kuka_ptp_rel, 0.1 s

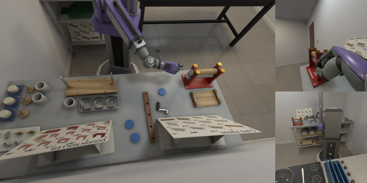R joints -46 72 29 94 -49 -64, 337 568 992, -47 68 -56, 48 73 49, 10, tips 16 36 121, 24 64 123, 3 58 121, -8 29 64, -17 31 56. Torso joints 696. Base. Camera 933 317 1705, -44 -1 -90, -16 98 7

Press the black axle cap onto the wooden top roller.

PTP_REL {A1 -0.63, A2 -0.81, A3 -0.3, A4 5.24, A5 2.50, A6 1.91}
GRIP(0.0)
